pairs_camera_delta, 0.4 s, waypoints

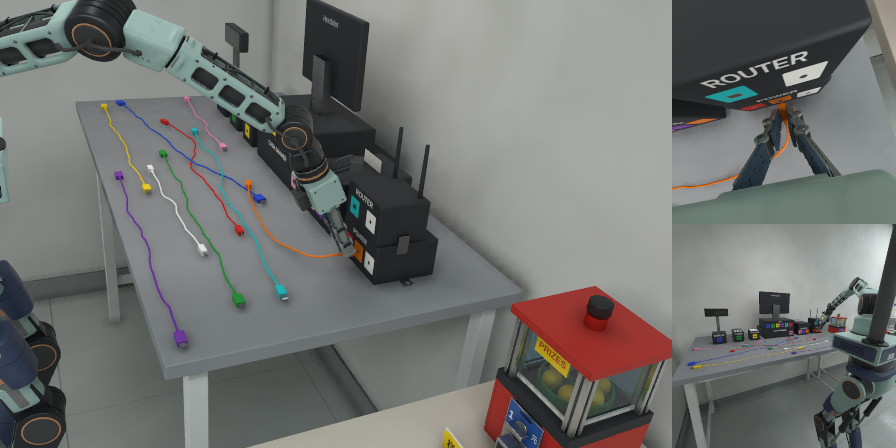R 17 42 1320, 32 74 58, 41 45 -79, 12. Base. Camera 1547, 8 -89 -46

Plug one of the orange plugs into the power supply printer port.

position x=+10 y=-2 z=+5 rotation rx=+0.5 ry=+1.2 rz=-1.1 grip=-12 | base forward=+0 left=+0 turn_left=+0.0
